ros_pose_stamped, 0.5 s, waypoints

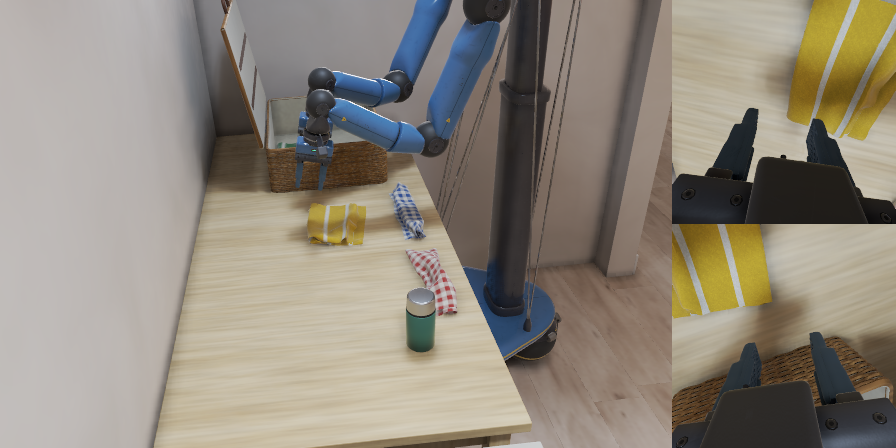R 534 105 168, 20 -1 -98, 97 -9 20, 50. L 549 255 158, 21 -1 -98, -98 8 -21, 50. Base. Camera 569 1752 926, -5 -86 -52, -99 9 -6
right_pose: {position: {x: 0.5344, y: 0.1054, z: 0.1675}, orientation: {x: 0.734, y: 0.671, z: 0.073, w: 0.073}}
right_gripper: {position: 0.0502}
left_pose: {position: {x: 0.5491, y: 0.2548, z: 0.1577}, orientation: {x: -0.676, y: 0.730, z: -0.075, w: 0.074}}
left_gripper: {position: 0.0499}
base: {forward: 0.0000, left: 0.0000, turn_left: 0.000}

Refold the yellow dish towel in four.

right_pose: {position: {x: 0.5319, y: 0.1393, z: 0.0497}, orientation: {x: 0.743, y: 0.669, z: -0.015, w: -0.013}}
left_pose: {position: {x: 0.5465, y: 0.2879, z: 0.0491}, orientation: {x: -0.676, y: 0.737, z: 0.014, w: -0.017}}
base: {forward: 0.0000, left: -0.0001, turn_left: 0.000}
